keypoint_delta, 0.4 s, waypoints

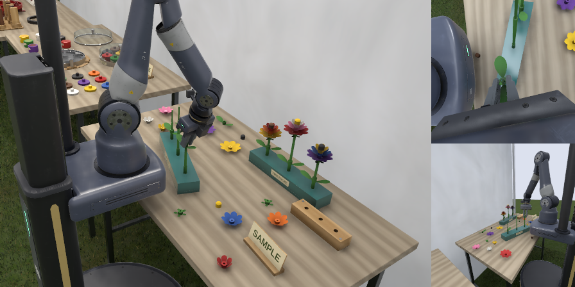R -47 708 1186, -28 92 29, 72 0 69, 15. Base. Camera 876, 3 51 86, 100 -6 0

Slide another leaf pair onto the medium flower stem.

R500526499503500504497500498 B500500500
